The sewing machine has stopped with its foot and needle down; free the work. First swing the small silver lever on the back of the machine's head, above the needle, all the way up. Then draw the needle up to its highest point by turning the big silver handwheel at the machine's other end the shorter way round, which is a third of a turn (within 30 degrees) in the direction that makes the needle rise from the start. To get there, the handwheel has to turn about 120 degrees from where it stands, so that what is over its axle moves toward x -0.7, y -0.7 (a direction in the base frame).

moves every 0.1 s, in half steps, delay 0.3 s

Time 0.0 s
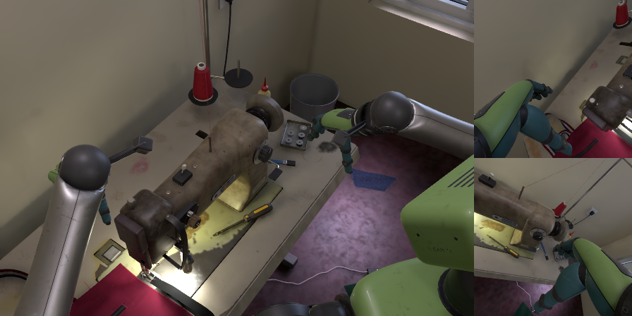C549 R552706431499600500443500582096t515488623i521606624m504606625r487607622l472604602e645693408 L435690387500600500557500418096t515512623i521394624m504394625r487393622l472396602e433681292

hold
Lt507496501i500497499m500499500
Lt537474501i501491496m500491499r500496499
Lt557443487i503475486m500478495r499487495l497496497
Lt548419466i505470479m500462483r497472485l494491493
Lt508415454i504473478m500466480r496470480l490484486
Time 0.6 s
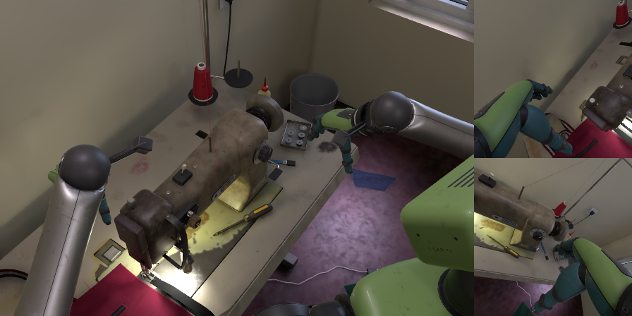C549 R552706431499600500443500582096t515488623i521606624m504606625r487607622l472604602e645693408 L435690387500600500557500418096t521509624i521393624m504393625r487393622l472396602e433681292

Lt485441465m501480484l491484485
Lt480471482i501495495m501492492r498491492l495493493
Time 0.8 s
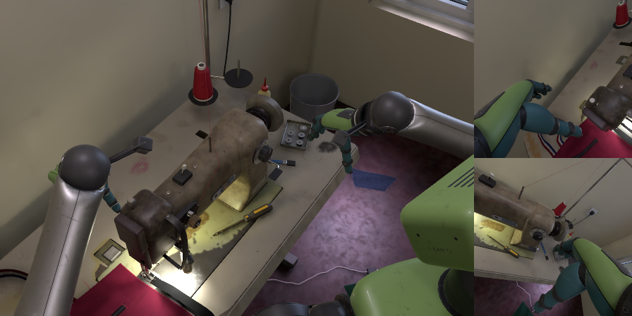C549 R552706431499600500443500582096t515488623i521606624m504606625r487607622l472604602e645693408 L435690387500600500557500418080t566472618i523378616m504376622r487383618l471394601e433681292

Lt488491496i501498498m500499499l498498497
Lt494502506i502507507m500524517r500512510l499502501
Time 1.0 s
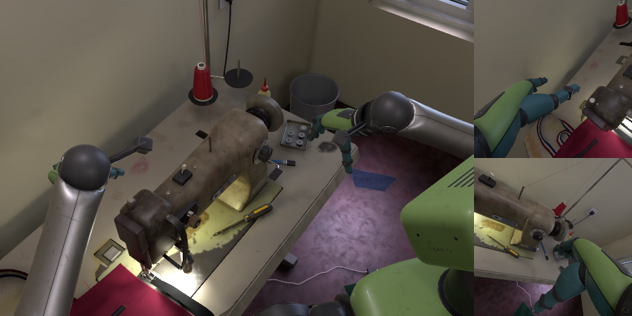C549 R552706431499600500443500582096t515488623i521606624m504606625r487607622l472604602e645693408 L435690387500600500557500418043t574415586i526362603m504352607r484362604l464385594e433681292

Lt492511513i502518514m500582518r503558522l502526514
Lt485517516i502524517m501605477r506597494l511566505
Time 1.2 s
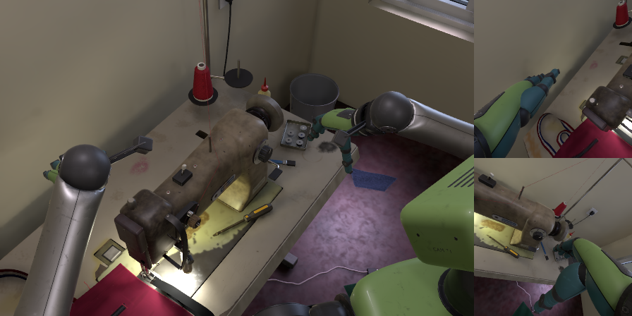C549 R552706431499600500443500582096t515488623i521606624m504606625r487607622l472604602e645693408 L435690387500600500557500418030t560399576i526360601m505348603r483357599l462381590e433681292

Lt478518511i502514509m501577444r506586452l516576470
Lt484512505i501511505m501528451r503542440l511547450
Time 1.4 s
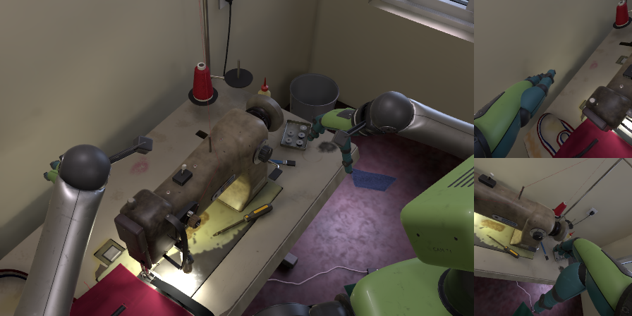C549 R552706431499600500443500582096t515488623i521606624m504606625r487607622l472604602e645693408 L435690387500600500557500418021t556401580i527364605m504365617r483366608l461384593e433681292

Lt491506501i500508504l506513463
Lt498503500m500500493l502499486
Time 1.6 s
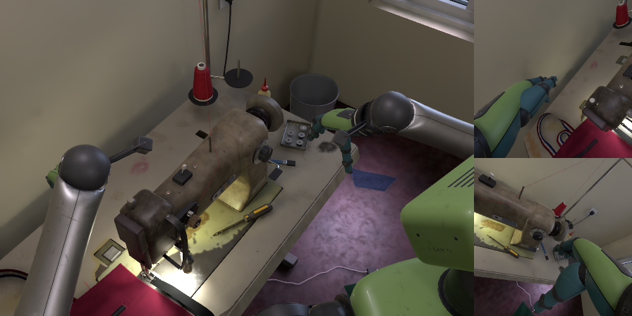C549 R552706431499600500443500582096t515488623i521606624m504606625r487607622l472604602e645693408 L435690387500600500557500418000t546412592i529380617m505450603r489442610l470435603e433681292

Lt500502501m500499495r500499497l501499495
Rt500499499i500502499 Lt500502501m500499496
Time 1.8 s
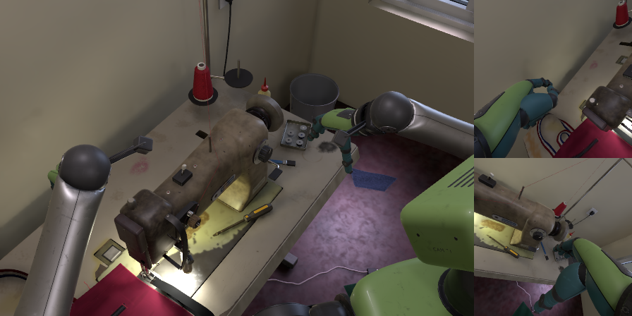C549 R552706431499600500443500582096t515488623i521606624m504606625r487607622l472604602e645693408 L435690387500600500557500418000t534420594i529386619m506461570r490464565l477464563e433681292

Rt500492497i500509496m500505498r500503499
Rt498485492i500517490m500512493r500509495l499505497
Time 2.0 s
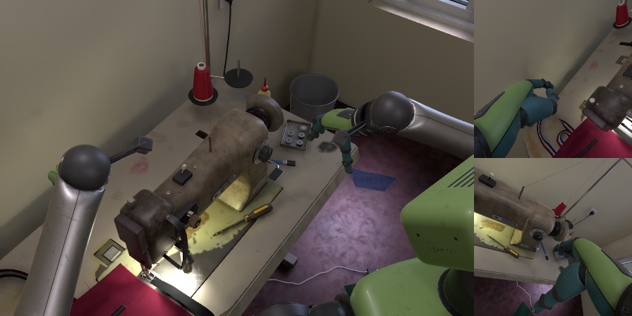C549 R552706431499600500443500582096t515488623i521606624m504606625r487607622l472604602e645693408 L435690387500600500557500418000t533421594i529389621m506461567r491463560l478463556e433681292

Rt499481487i500522484m500520486r500515490l499511492
Rt500484487i500516488m500514489r500516488l498517485
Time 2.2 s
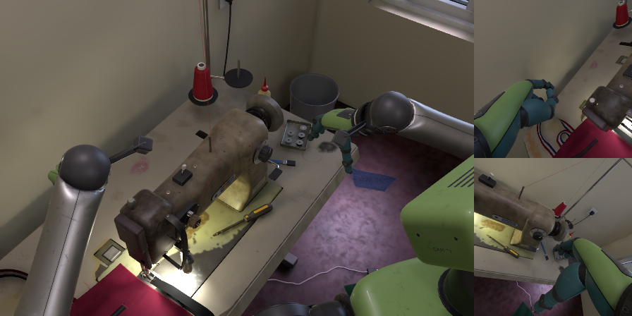C549 R552706431499600500443500582096t515488623i521606624m504607625r487607622l472604602e645693408 L435690387500600500557500418000t533422595i529390622m506460564r490463559l478463555e433681292

Rt501491492i500510490m500510491l499513488
Rt501496496i500504495m500506495r500508493
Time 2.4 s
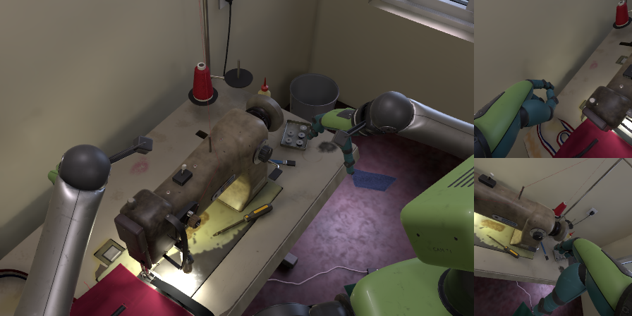C549 R552706431499600500443500582096t514477618i521616619m504615621r487613618l471607600e645693408 L435690387500600500557500418000t533422595i529390622m506460564r490463559l478463554e433681292

Rt501498498r500506495l499504495
Rt500500499i500499501m500501500r500503498
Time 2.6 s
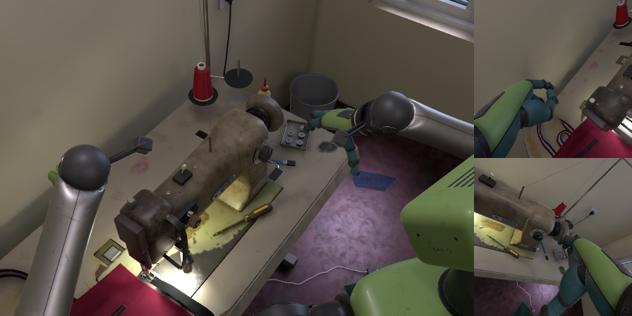C549 R552706431499600500443500582096t514467610i521627610m504625612r487624610l470619591e645693408 L435690387500600500557500418000t533422595i529390622m506460564r490463559l478463554e433681292

R496502508t500500499i500500501m501500500r500501499 L496510499502504499500
R491506519503498501500i500499501m500499501r500500501l500501499 L487524498506510500500
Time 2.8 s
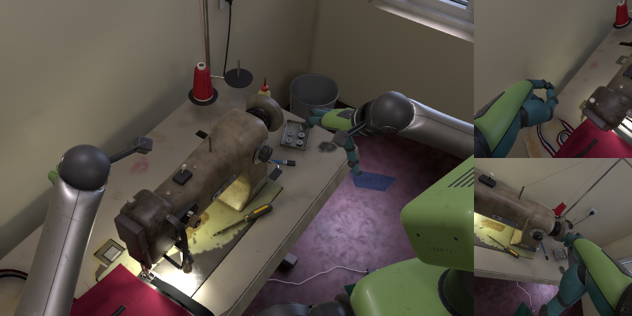C549 R552706431499600500443500582096t515465607i521630607m504629609r487628607l470622587e645693408 L435690387500600500557500418000t533422595i529390622m506460564r490463559l478463554e433681292

R484512534506494500500t500501501r500499501 L477544499511518501500
R479516546508492500500t500500501i500498501 L470560499513526500500
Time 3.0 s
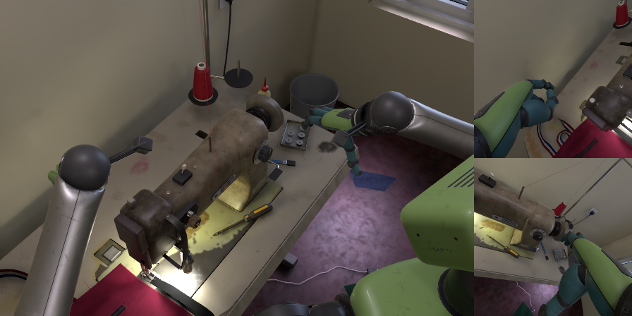C549 R552706431499600500443500582096t515464607i521629608m504630609r487630605l470623586e645693408 L435690387500600500556500417000t533422595i529390622m506460564r490463559l478463554e433683292

R475516554509492501500t500501501i500498501 L466568500515530500500
R474516556509492501500t500504503i500496503m500498501r500498501l501499501 L468570499515532502500
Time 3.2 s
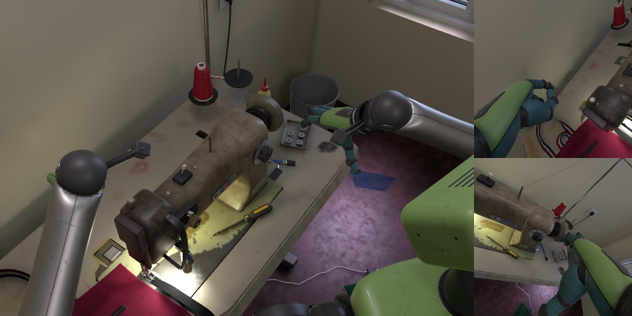C549 R551707434499600501442498582096t515464606i521629608m504629609r487630605l470623586e644694408 L433693387500600503552503415000t533422595i529390622m506460564r490463559l478463554e435691290

R474518558509492501500t500501501i500499500m500499500 L471570501517532501500
R474516558509492503500t500505503i500498501m500498501r500498502l500499502 L471570503517530501500
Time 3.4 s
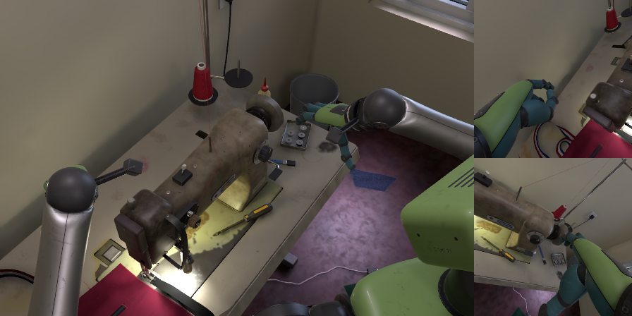C549 R548709439499600504440496580096t515465607i521628609m504629609r487629606l470624585e643694408 L430700387501600508542507410000t533422595i529390622m506460564r490463559l478463554e440701288

R474516556509492503500t500501501i500500501m500498502l500499501 L473568502517530501500
R474518556509492501500t500503502i500499501m500499501r500498502l501498502 L478566503515532500500
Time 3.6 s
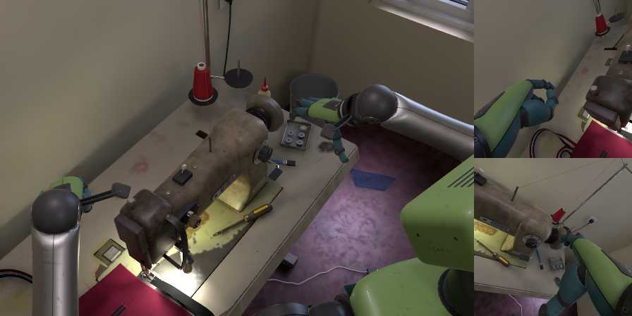C549 R545711446498600507437493577096t515467609i521626610m504628610r487628606l470623586e640694408 L427708388502599514530513406000t533422595i529390622m506460564r490463559l478463554e444709285

R474518556511492501500t500508505i500495503m500497501 L478566503515532500500
R474516556511492503500t500500501i500499500m500500501r500498501l500500499 L480566504517530501500
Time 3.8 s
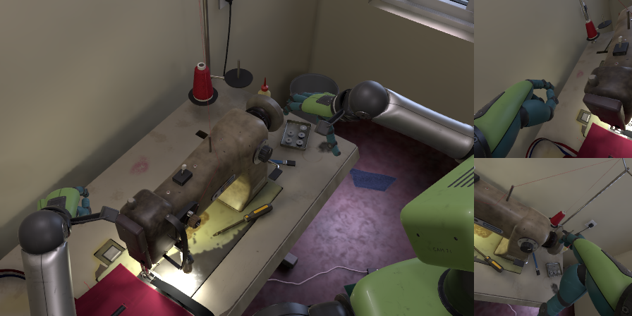C549 R543713453497599510435490575096t515468610i521625610m504627610r487627608l470623586e638694409 L424715389504598520519519404000t533422595i529390622m506460564r490463559l478463554e448715284

R474516556509492503500t500503502i500498502m500499501r500499501e474494504 L482568503517530501500
R473518555509492501500t500496499i500501501m500499502r500499501l500501499 L485566505515532500500
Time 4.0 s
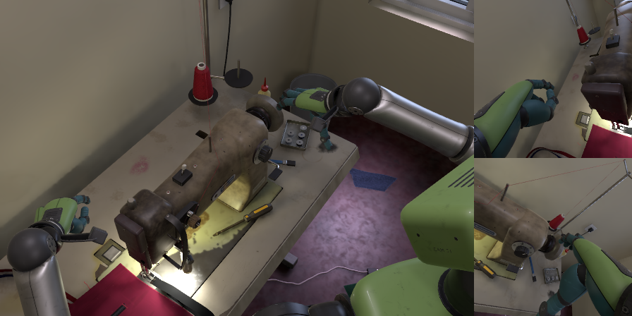C549 R540715459497599513432488573096t515470611i521625611m504626611r487626609l471619590e635694409 L422723389507597525507524403000t533422595i529390622m506460564r490463559l478463554e451718284

R471518555509492501500t500499500i500501500m500499500r500499501 L487566504515532500500
R469520554509492503500t500507504i500496501m500497501r500498502l500501499 L489566504515530502500
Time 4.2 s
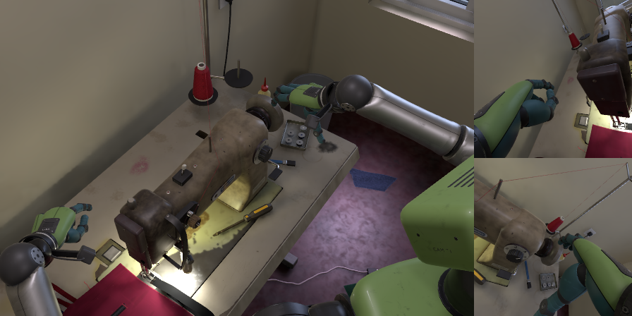C549 R537717465495598517430485570096t515472613i521623612m504626612r487625609l472618591e632694409 L420730390511595530495531405000t533422595i529390622m506460564r490463559l478463554e453722286

R471520553511492503500t499500500i500498501m500500501 L493568504515532502500
R469520556511492501500t500503501i500496502m500499501r500498501 L495570504515532500500
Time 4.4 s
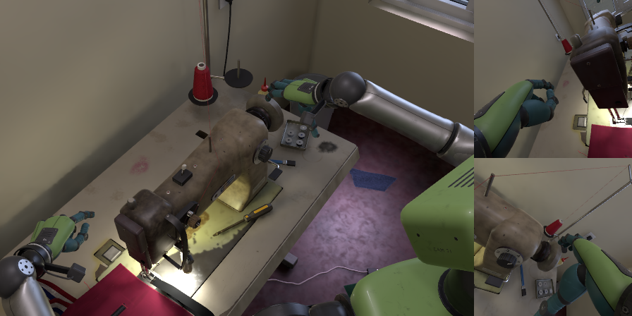C549 R533719472495598520428483567096t515471613i521623613m504625613r488625610l472618591e627693409 L418737391515593534483536408000t533422595i529390622m506460564r490463559l478463554e454724289

R470520551509492501500t500498498i500501500m500499501 L495564504515530500500
R472518544507492502500t500502501 L497556503513526500500
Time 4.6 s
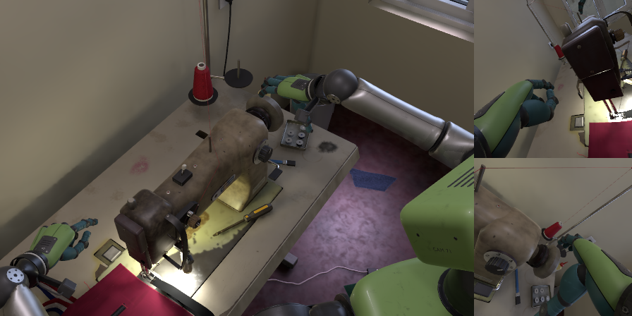C549 R530721478493597523426480564096t515475615i521621613m504623613r488624611l471618591e623693409 L417744392519591538473542413000t533422595i529390622m506460564r490463559l478463554e454726294

R479514534507494502500t500509505i500497501m500497501 L501544502511522501500
R484510524t501519509i500491504m500495502 L500534500506516500500
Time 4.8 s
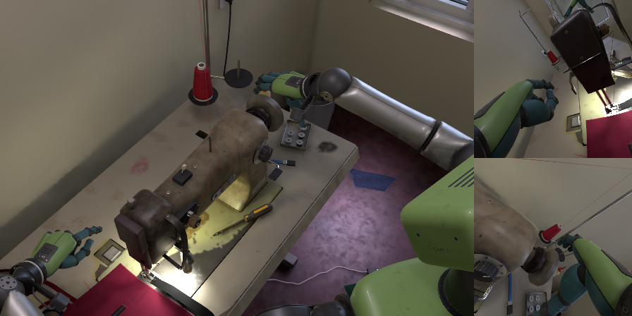C549 R527723484493596526424478561096t515474614i521620614m504624614r488622612l472618591e617692409 L417751392524588541463547420000t533422595i529390622m506460564r490463559l478463554e454726299

R492506515503498501500t501522508i500489505m500494502 L500518500504508501500
Rt500489495i500505499m500501501 L500506500
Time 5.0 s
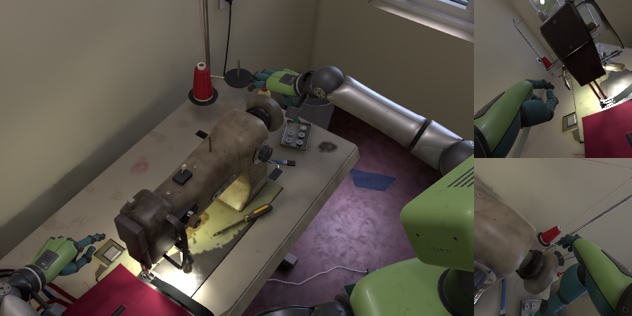C549 R524725489491596528422476558096t515475615i521621614m504623614r488622612l472618591e612691408 L416757393528586542456551426000t533422595i529390622m506460564r490463559l478463554e453726304

R498500501
Rt500482492
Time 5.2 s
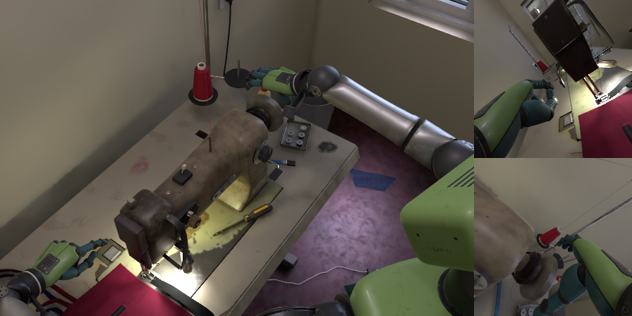C549 R522726491491595529422475557096t515487621i521614617m504619616r488622612l472618591e610691408 L416760393530585543452553430000t533422595i529390622m506460564r490463559l478463554e453725307

Rt500494496
L511498503
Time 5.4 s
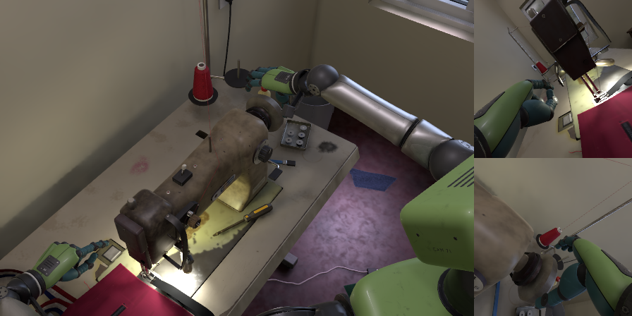C549 R522726491490595529422475557096t515483620i521617617m504619616r488622612l472618591e609691408 L416760393530585544452553430000t533422595i529390622m506460564r490463559l478463554e453726307

L531494507
L543500510
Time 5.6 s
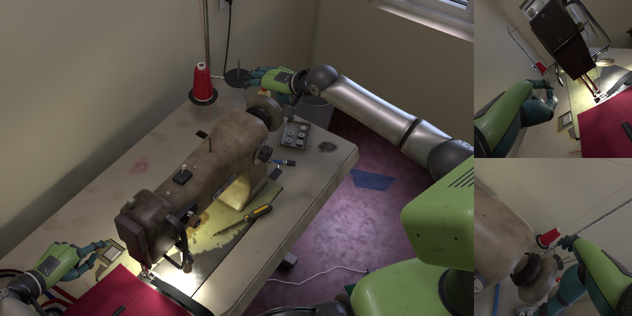C549 R522726491490595529422474557096t515473615i521621615m504621616r488622612l472618591e609691408 L416760393530585544452553430000t533422595i529390622m506460564r490463559l478463554e453726306

L540512508
L535524512
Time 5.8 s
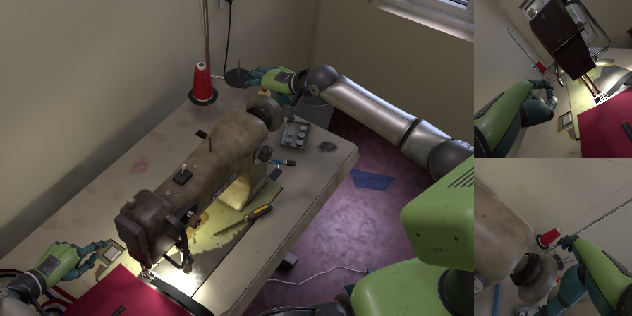C549 R522726491490595529422474557096t515473614i521621615m504621616r488622612l472618591e609691408 L418760393530585543451553430000t533422595i529390622m506460564r490463559l478463554e455727305

L529526520
L524524522
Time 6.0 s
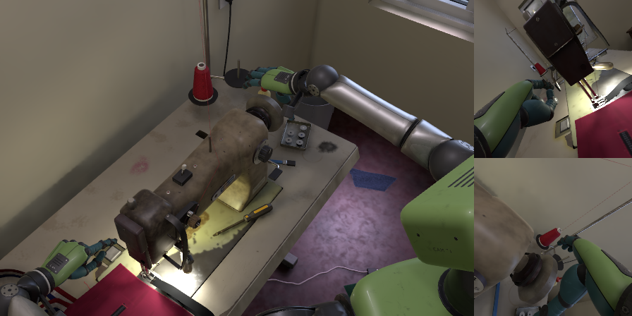C549 R522726491490595529422474557096t515474614i521621615m504621616r488622612l472618591e609691408 L423760394530585543451553430000t533422595i529390622m506460564r490463559l478463554e457730303

L514516519
L506512513
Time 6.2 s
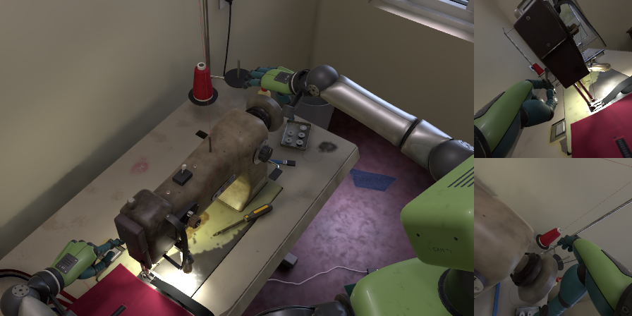C549 R522726491490595529422474557096t515474614i521621615m504621616r488622612l472618591e609691408 L427763396530585543452553430000t533422595i529390622m506460564r490463559l478463554e459732303

L495506510501498497500
L488502508505496496500
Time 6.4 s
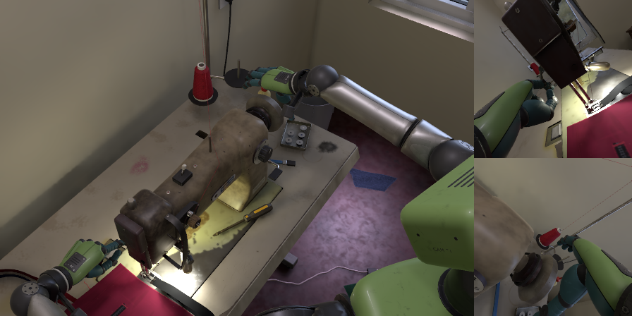C549 R522726491490595529422474557096t515474614i521621615m504621616r488622612l472618591e609691408 L429765398530585544452553430000t533422595i529390622m506460564r490463559l478463554e460733305

L486500509509492495500i499499499
L484498509510488493500
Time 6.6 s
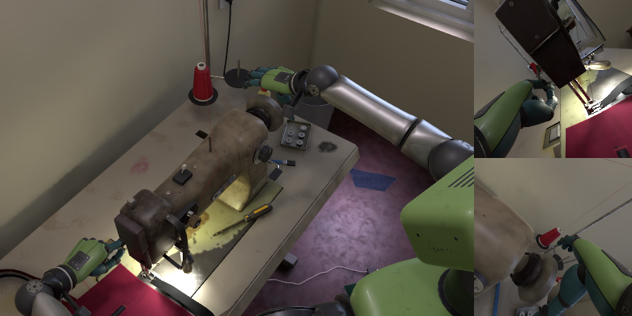C549 R522726491490595529422474557096t515474614i521621615m504621616r488622612l472618591e609691408 L430767400530585544452553430000t533422595i529390622m506460564r490463559l478463554e460733306

R500500500 L483494512512486492500
L483488512513484494500i497501500
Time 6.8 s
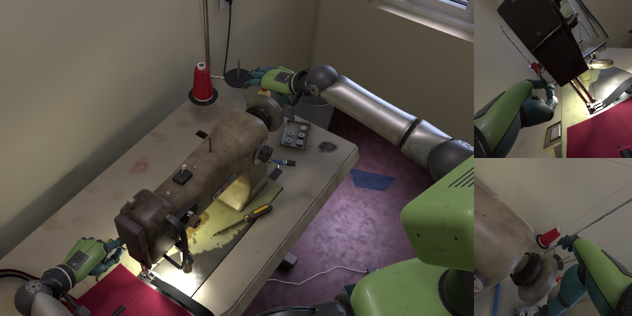C549 R522726491490595529422474557096t515474614i521621615m504621616r488622612l472618591e609691408 L428767401531583546454556431000t533422595i531390622m506460564r490463559l478463554e461733307

L483484512515484493500i496501500
L487482510514482491500e513510494
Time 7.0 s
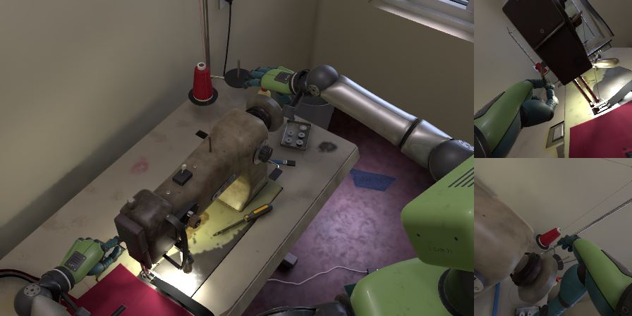C549 R522726491490595529422474557096t515474614i521621615m504621616r488622612l472618591e609691408 L427766402531580551458560431000t533422595i531389621m506460564r490463559l478463554e462734308

L491482511513480494500i497500500
L496480508511480496500i498498500
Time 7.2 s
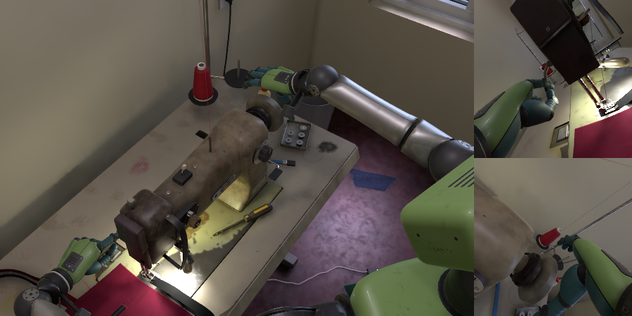C549 R522726491490595529422474557096t515474614i521621615m504621616r488622612l472618591e609691408 L425764403530577557464564432000t533422595i530391621m506460564r490463559l478463554e463735309

L500480506513478494500
L501482504511480495500
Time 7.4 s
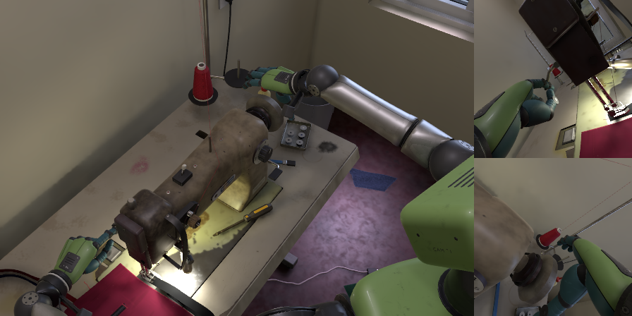C549 R522726491490595529422474557096t515474614i521621615m504621616r488622612l472618591e609691408 L424762405528572563470569434000t533422595i528392621m506460564r490463559l478463554e465736307

L503486501510484497500i500498499
L504488499506488500500i501499499
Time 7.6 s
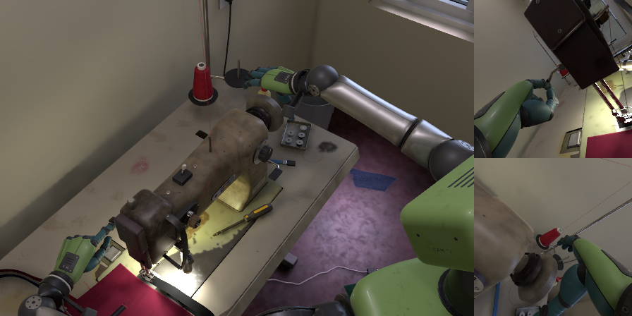C549 R522726491490595529422474557096t515474614i521621615m504621616r488622612l472618591e609691408 L423760406524569568476573435000t533422595i527392622m506460564r490463559l478463554e469739306

L502490499504492499500i502500500
L502492499
